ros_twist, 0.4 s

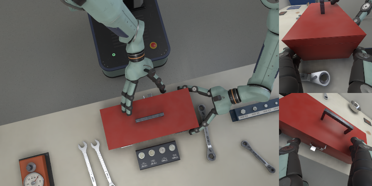R 591 -48 94, 75 0 -67, 30 -90 33, 152, tips 0 -92 177, 15 90 178, -15 92 177. L 668 117 37, -1 -87 -50, -100 1 0, 152, tips 0 91 176, 15 -95 174, -15 -90 178. Camera 732 -116 1056, -17 5 -98, 24 97 1

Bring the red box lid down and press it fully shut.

right_twist: {linear: {x: 0.000, y: 0.001, z: -0.004}, angular: {x: 0.00, y: 0.00, z: 0.00}}
right_gripper: {position: 0.152}
right_thumb: {thumb_x: 0.000, thumb_y: 0.000, thumb_z: 0.000}
right_index: {index_x: 0.000, index_y: 0.000, index_z: 0.000}
right_middle: {middle_x: 0.000, middle_y: -0.003, middle_z: 0.001}
left_twist: {linear: {x: 0.000, y: 0.000, z: 0.000}, angular: {x: 0.00, y: 0.00, z: 0.00}}
left_gripper: {position: 0.146}
left_thumb: {thumb_x: 0.000, thumb_y: 0.000, thumb_z: 0.000}
left_index: {index_x: 0.000, index_y: 0.000, index_z: 0.000}
left_middle: {middle_x: 0.000, middle_y: 0.003, middle_z: 0.003}
